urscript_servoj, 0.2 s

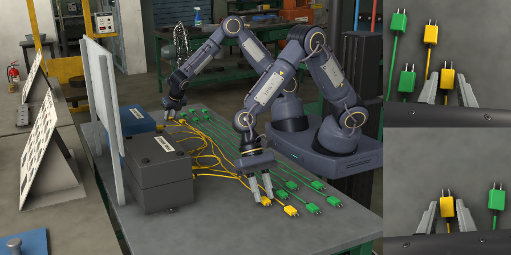R joints 6 33 -13 93 -56 47 98, 509 -452 868, 11 -48 -87, -97 -22 0, 29. L joints -17 41 -32 92 -38 52 107, 505 374 868, 0 50 -87, 100 0 0, 29. Torso joints 453. Camera 1033 1238 1456, -33 -88 -35, -93 37 -6
servoj([0.1008, 0.5795, -0.2267, 1.6178, -0.9772, 0.8153, 1.7058]) # right
rq_move(188) # right
servoj([-0.2974, 0.7090, -0.5619, 1.6059, -0.6712, 0.9013, 1.8744]) # left
rq_move(188) # left
set_torso([0.453])

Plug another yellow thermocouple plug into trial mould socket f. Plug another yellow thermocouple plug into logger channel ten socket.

servoj([0.1013, 0.5794, -0.2262, 1.6173, -0.9766, 0.8161, 1.7047]) # right
rq_move(255) # right
servoj([-0.2974, 0.7102, -0.5618, 1.6056, -0.6711, 0.9013, 1.8749]) # left
rq_move(255) # left
